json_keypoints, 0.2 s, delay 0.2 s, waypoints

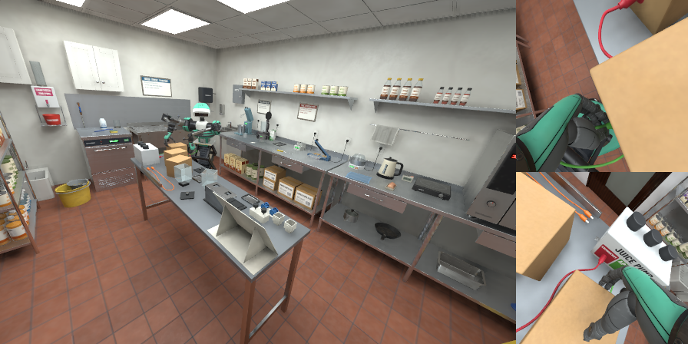R 548 -176 1044, -26 20 -94, 76 -55 -33, 78, tips 15 -6 125, 23 87 127, 5 87 126, -10 40 66, -21 39 60. L 374 -52 915, -23 -55 -80, -32 -73 60, 0, tips 16 -43 123, 25 -56 126, 7 -53 123, -10 -41 59, -22 -41 53. Base. Camera 2563 1047 1679, -92 -8 -38, -12 99 9
{"right": {"points": [579.0, -199.9, 1157.4, 510.0, -148.7, 1060.3, 585.1, -203.2, 1027.9], "thumb": [14.7, -6.3, 124.6], "index": [22.6, 87.2, 127.2], "middle": [5.4, 86.8, 125.6], "ring": [-9.9, 40.4, 66.2], "little": [-21.0, 38.9, 59.5]}, "left": {"points": [401.7, 14.6, 1011.1, 370.6, -59.2, 921.2, 376.9, -44.5, 909.1], "thumb": [15.7, -43.0, 123.0], "index": [25.1, -56.2, 125.8], "middle": [6.6, -52.8, 123.3], "ring": [-10.3, -41.4, 59.5], "little": [-21.8, -40.6, 52.7]}, "base": [0.0, 0.0, 0.000]}

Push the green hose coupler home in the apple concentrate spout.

{"right": {"points": [578.4, -198.9, 1171.6, 505.9, -143.4, 1076.3, 589.0, -205.8, 1040.3], "thumb": [14.7, -5.4, 124.6], "index": [23.6, 98.9, 125.8], "middle": [6.5, 98.4, 125.5], "ring": [-9.9, 40.5, 66.4], "little": [-21.3, 39.5, 58.9]}, "left": {"points": [402.8, 20.3, 1014.4, 366.7, -63.8, 933.0, 382.5, -27.7, 903.6], "thumb": [14.8, -24.6, 124.2], "index": [23.2, -68.4, 125.5], "middle": [6.2, -68.5, 125.6], "ring": [-10.4, -39.8, 65.0], "little": [-21.7, -40.0, 57.5]}, "base": [-0.1, 0.3, 0.000]}
